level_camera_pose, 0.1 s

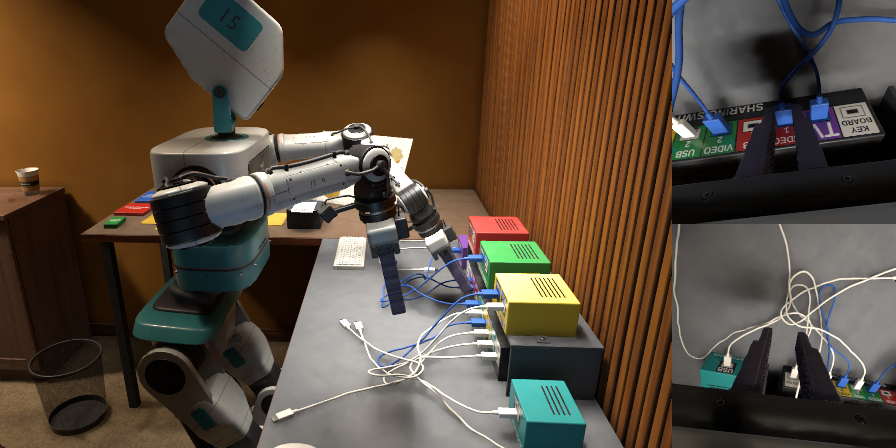R 101 446 841, 21 98 0, 2 0 100, 30. L 312 583 1187, 52 85 -5, 9 0 100, 20. Base. Camera 634, -1 33 94, 100 2 0
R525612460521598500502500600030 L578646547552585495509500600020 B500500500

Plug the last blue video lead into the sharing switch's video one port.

L578646547553585495509500600035
